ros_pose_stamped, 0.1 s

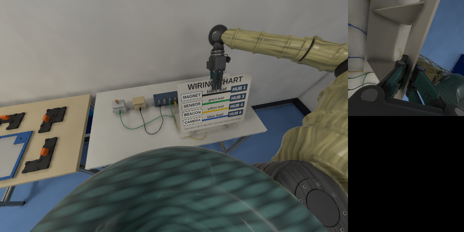R 560 -358 309, -50 2 -86, -86 2 51, 3. Base. Head -14 57. Camera 119 -18 797, 53 -13 -84, -24 -97 0
pose: {position: {x: 0.5595, y: -0.3576, z: 0.3085}, orientation: {x: 0.675, y: -0.690, z: -0.189, w: 0.181}}
gripper: {position: 0.0027}
base: {forward: 0.0000, left: 0.0000, turn_left: 0.000}
head: {pan: -0.240, tilt: 0.993}

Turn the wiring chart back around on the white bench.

pose: {position: {x: 0.5591, y: -0.3572, z: 0.3091}, orientation: {x: 0.674, y: -0.691, z: -0.189, w: 0.181}}
gripper: {position: 0.0367}
base: {forward: 0.0001, left: 0.0000, turn_left: 0.001}
